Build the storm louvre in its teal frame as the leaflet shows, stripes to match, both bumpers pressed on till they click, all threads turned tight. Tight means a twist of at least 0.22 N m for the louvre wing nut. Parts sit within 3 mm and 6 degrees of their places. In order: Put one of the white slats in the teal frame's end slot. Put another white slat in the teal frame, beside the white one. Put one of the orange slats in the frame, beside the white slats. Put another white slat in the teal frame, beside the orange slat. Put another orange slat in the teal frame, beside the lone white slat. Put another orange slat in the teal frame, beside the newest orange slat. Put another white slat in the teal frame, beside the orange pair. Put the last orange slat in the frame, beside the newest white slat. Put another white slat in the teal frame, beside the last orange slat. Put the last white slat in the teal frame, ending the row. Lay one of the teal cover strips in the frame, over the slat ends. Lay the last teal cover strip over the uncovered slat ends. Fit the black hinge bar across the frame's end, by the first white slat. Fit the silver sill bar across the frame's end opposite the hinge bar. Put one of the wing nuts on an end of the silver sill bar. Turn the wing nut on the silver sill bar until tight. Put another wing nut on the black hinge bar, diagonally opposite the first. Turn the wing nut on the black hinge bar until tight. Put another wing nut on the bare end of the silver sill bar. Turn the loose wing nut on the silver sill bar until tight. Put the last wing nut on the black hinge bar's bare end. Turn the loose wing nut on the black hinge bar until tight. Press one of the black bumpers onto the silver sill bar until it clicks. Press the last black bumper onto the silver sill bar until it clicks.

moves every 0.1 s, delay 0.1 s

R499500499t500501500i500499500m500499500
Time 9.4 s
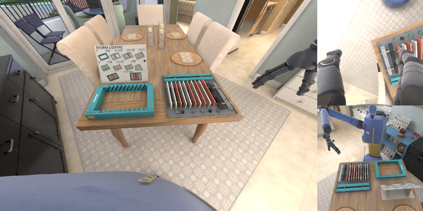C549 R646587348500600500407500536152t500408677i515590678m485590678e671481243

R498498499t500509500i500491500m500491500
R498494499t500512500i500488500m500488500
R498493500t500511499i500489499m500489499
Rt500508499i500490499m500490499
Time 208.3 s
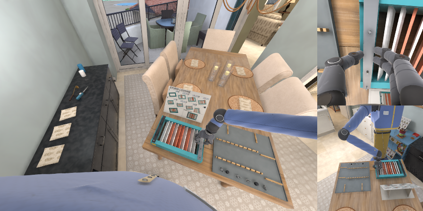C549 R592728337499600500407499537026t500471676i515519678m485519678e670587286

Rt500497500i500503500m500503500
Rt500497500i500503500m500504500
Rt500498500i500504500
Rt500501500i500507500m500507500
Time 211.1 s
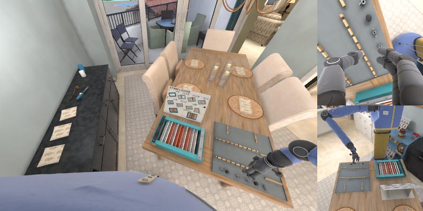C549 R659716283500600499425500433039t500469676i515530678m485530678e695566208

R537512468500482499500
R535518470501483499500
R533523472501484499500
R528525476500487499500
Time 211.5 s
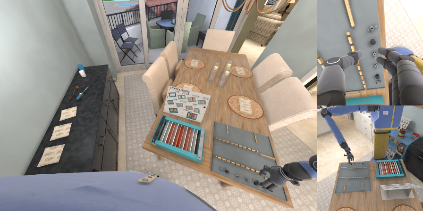C549 R675722270500600499445500416039t500469676i515530678m485530678e694565192

R522523482500490499500
R515519486500492500500
R511514490501494500500
R505507494501497499500
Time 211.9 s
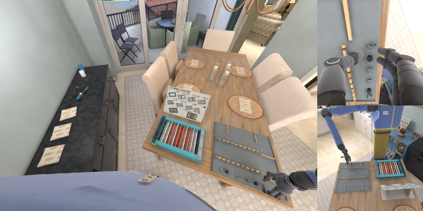C549 R684731262500600499458499409039t500469676i515530678m485530678e693566189

hold
hold
hold
hold
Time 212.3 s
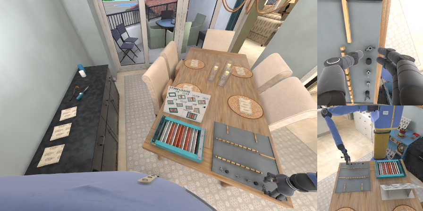C549 R685732261501600500459500409039t500469676i515530678m485530678e693567188

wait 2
R500506499500499500500
R501512498
R500514499499499500500
R499512499
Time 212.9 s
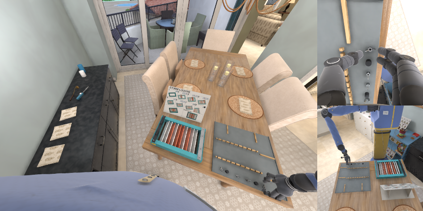C549 R686735261501600500460500408039t500469676i515530678m485530678e693567190

R499508499
R499504499
R498502500501500500500
hold
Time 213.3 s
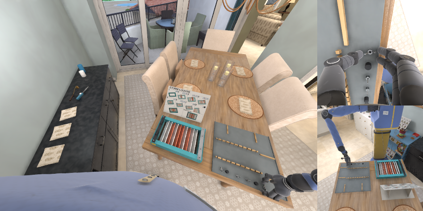C549 R686739261501600499461499408039t500469676i515530678m485530678e693569192

R499500499
Rt500503500i500496500m500496500
Rt500504500i500495500m500495500
R499500500t500504500i500495500m500495500
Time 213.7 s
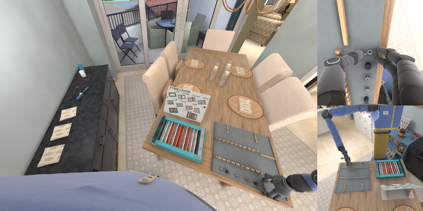C549 R686739261500600499461500408037t500470676i515529678m485529678e693569192

Rt500504500i500495500m500495500
Rt500504500i500495500m500495500
Rt500499500i500499500m500495500
Rm500495500
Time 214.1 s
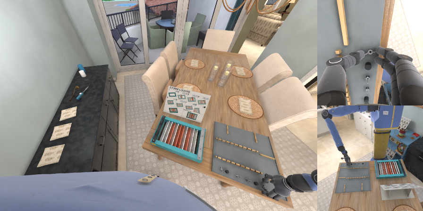C549 R686739261501600499461500408028t500474677i515525679m485523678e693569192

Ri500500499m500495500
Rm500495500
Rm500495500
Rm500495500
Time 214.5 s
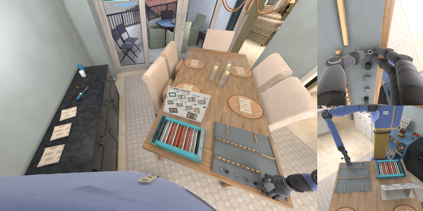C549 R686739261501600499461500408027t500472676i515526678m485517678e693569192

Rm500494500
Rm500494500
Rm500494499
Rt500501500m500498499
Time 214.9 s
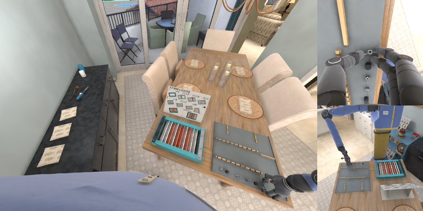C549 R686739261500600499461500408024t500472676i515526678m485512679e693569192

Rt500504499i500497499m500498498
Rt500505499i500496499m500498499
hold
Ri500496499
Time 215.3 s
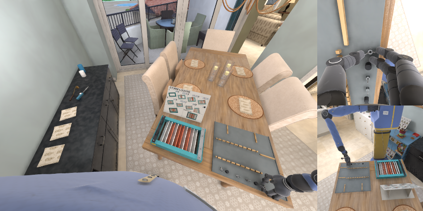C549 R686739261501600499461500408020t500474676i515525678m485508677e693569192

Rt500503499i500495499
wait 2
R498491500t500506498i500493498m500497499
R497481500t500510497i500490497m500495498
R492471502500501500500m500495498
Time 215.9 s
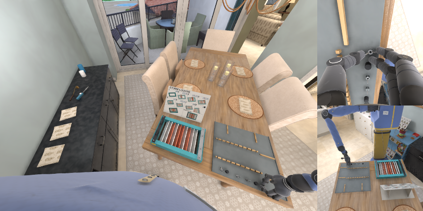C549 R685738261501600499461500408019t500475676i515525678m485506677e693568191

R485465506500502500500i500489497
R474463510499503500500i500488497m500498499
R465465515499504500500
R457475519499506500500
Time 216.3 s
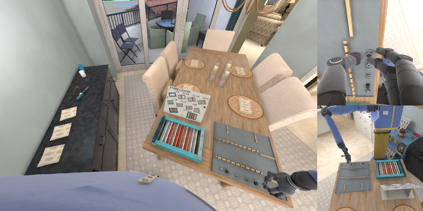C549 R679723264501600500458500409015t500476676i515526678m485502675e692565185

R453484521500507500500
R449492522500506500500e505502530
R449497522500506501500
R448499523500507501500
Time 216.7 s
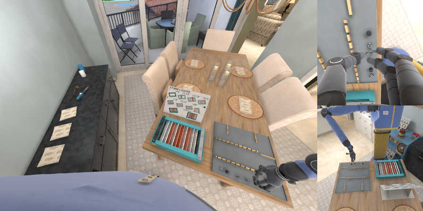C549 R661715272501600500450500413015t500476676i515526678m485501674e694565192

R448500520499507500500
R449500521499506500500
R448500522500507501500e498509549
R448500521500507501500
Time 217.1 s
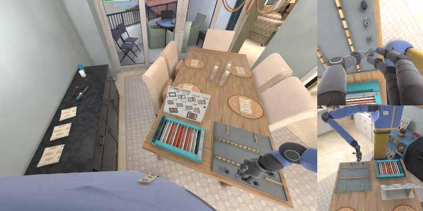C549 R639715282501600499442500419014t500476676i515526678m485501674e695570212

R449499522500506500500
R449500521500506500500
R449500521500507500500e489512553
R449500521500507500500e486510556
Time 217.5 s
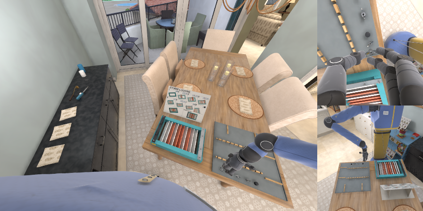C549 R618715291501600499434500425014t500476676i515526678m485501674e692575235

R450499522500506500500e482511556
R449500522500506500500e479513555
R450500520500507500500e477513552
R455501518500506500500i500487496m500499500e477510547
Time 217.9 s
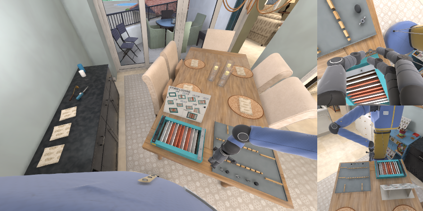C549 R597715300501600500427500432014t500476676i515526678m485501674e684581261

R461502516500505500500e479509539
R473508511e485510524
R486513505500502501500e492509508
R494510501
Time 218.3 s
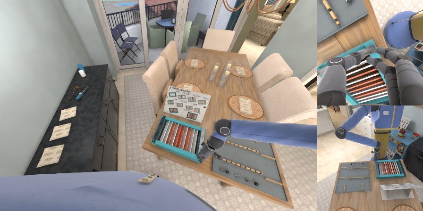C549 R581716307501600499422500437014t500476676i515526678m485500674e675587279

hold
R499500499
hold
hold
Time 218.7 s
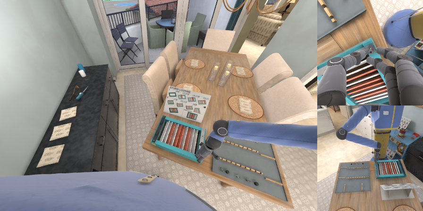C549 R580719308500600499421499438014t500476676i515526678m485500674e673588279

hold
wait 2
R499501499500500499500
hold
hold
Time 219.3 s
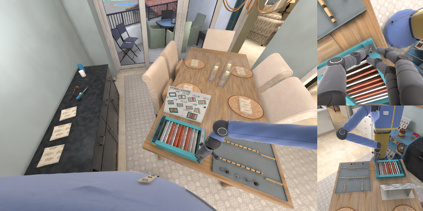C549 R580719308500600499421500438014t500476676i515526678m485500674e673588280

R499500500
hold
R499502499
R500504498t500508498i500486495
R499504499501500499500
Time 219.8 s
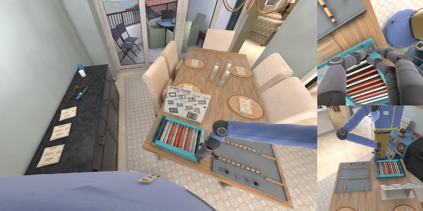C549 R580719307501600499421500438014t500476676i515526678m485500674e673588280

R498504500
R498503500
R498503500
R498503500
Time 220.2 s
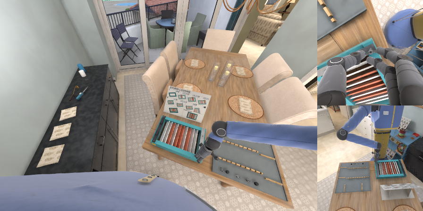C549 R580720308501600500421501438014t500476676i515525678m485500674e673590280

hold
R499501500
hold
hold
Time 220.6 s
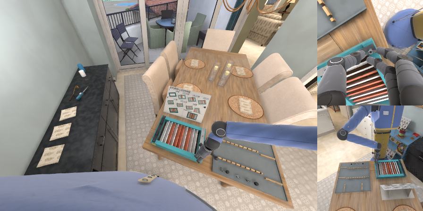C549 R580721308501600500421501438014t500476676i515525678m485500674e673590280

R499501500
R499502500
hold
hold
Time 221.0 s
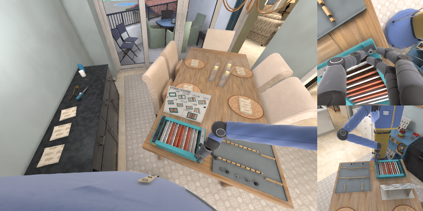C549 R580721308501600500421501438014t500476676i515525678m485500674e673590280

hold
R499502499
R499503499
R499504499
R499504500
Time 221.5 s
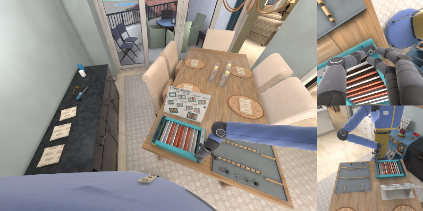C549 R580722308501600500421501438014t500476676i515525678m485500674e672591280

R499503500
R499502500t500506498i500490497
R499501500500500500500t500502499i500496499
Rt500499500i500501500m500501500
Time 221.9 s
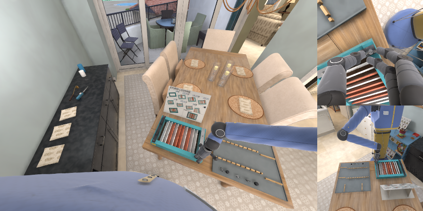C549 R580723308501600500421501438015t500476676i515525678m485500674e672592280

Rt500498500i500502500m500503500
Rt500497500i500503500m500504500
Rt500496500i500503500m500505500
Ri500504500m500516502
Rt500500501i500502500m500520503
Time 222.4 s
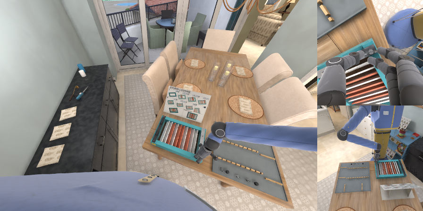C549 R580723308501600500421501438022t500472676i515529678m485504674e672592280

Rt500501500i500499500m500517503
Ri500496500m500510502
Ri500496500m500505501
hold
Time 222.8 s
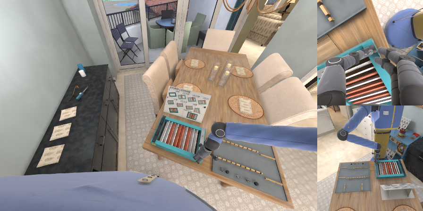C549 R580723308501600500421501438032t500472676i515529678m485524678e672592280

hold
R490500501m500501500
R481499501
R481499497i500499500
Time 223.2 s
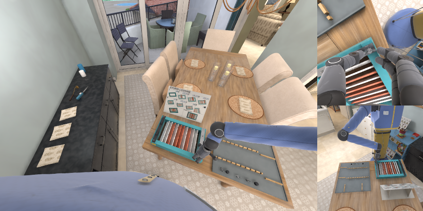C549 R577723308501600500421501438032t500472676i515527678m485526678e671592281

R487500492
R503501492
R516501494e514491482
R519500488e516489478
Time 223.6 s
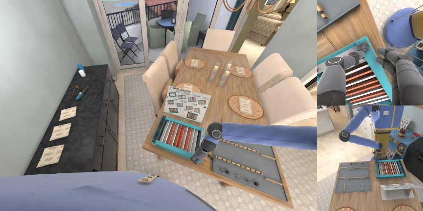C549 R576723306501600500421501438031t500473676i515526678m485526678e670594283

R513501480499501500500
R501501476
R489501477500500500500t500501500
R480501486
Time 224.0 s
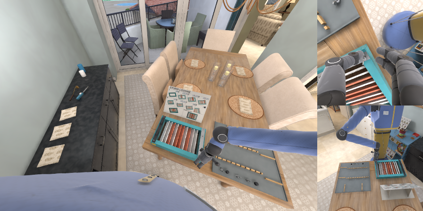C549 R579723299501600500421500439034t500470677i515526678m485526678e674592277

R475501496
R476500510t500503500
R483500519t500504500
R496500523e496492511
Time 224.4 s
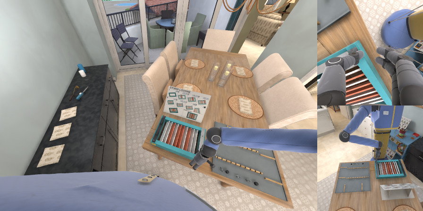C549 R571723299501600500421501439032t500472677i515526678m485526678e669596283

R507500522
R517501515t500498500
R523501504t500496500
R522501492t500495501
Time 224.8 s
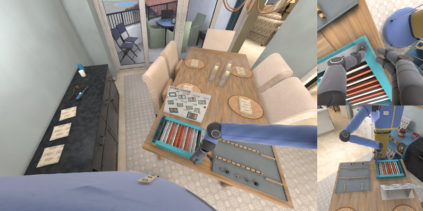C549 R575723306501600499421501438027t500477676i515526678m485526678e669594284

R515501482t500494501
R504501476t500496501
R491501476t500498500
R481501484t500501500e494504508
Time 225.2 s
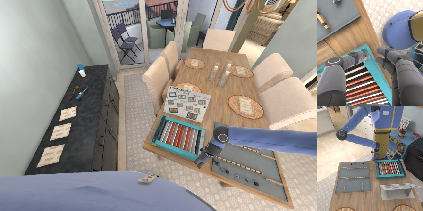C549 R579723299501600500421501438035t500469677i515526678m485526678e674593276

R475501493
R476500507t500504499
R482500517t500505499
R493500523t500504499
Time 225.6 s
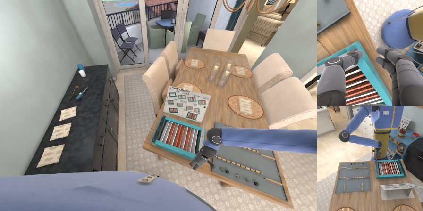C549 R571723298501600500421501439034t500470677i515526678m485526678e669596282

R504500524t500502500
R516500517t500499500
R522501507e516487482
R522501494t500495501
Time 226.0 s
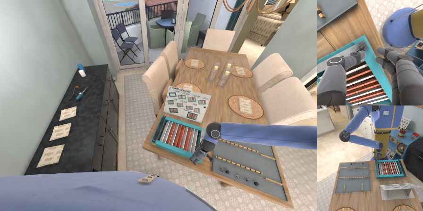C549 R575723306501600499421501438027t500477675i515526678m485526678e669594284

R517501485t500494502
R507501478t500494502
R495501475
R484501481
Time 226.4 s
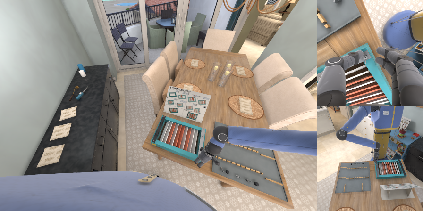C549 R579723300501600500421501438035t500469677i515526678m485526678e674592276

R476501491t500503499
R475500505t500504499e485503523
R479500515t500505499
R490500522t500504499
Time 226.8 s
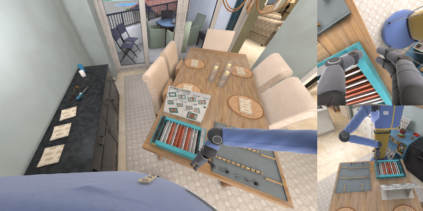C549 R571723298501600500421501439034t500470677i515526678m485526678e670596282

R502500524t500502500
R514500519
R521501510t500498501
R522501497t500495501
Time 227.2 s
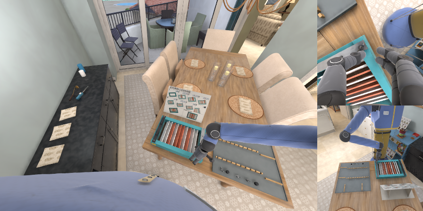C549 R574723306501600499421501439027t500477676i515526678m485526678e669594285

R519501486t500494501e517491475
R510501478t500493501e513494480
R498501476
R485501480
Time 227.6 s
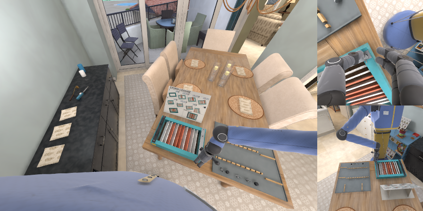C549 R580723300501600500421501438035t500469677i515526678m485526678e674592277

R477500488t500502500
R475501501t500504500
R478501514t500505500
R488500521t500505499
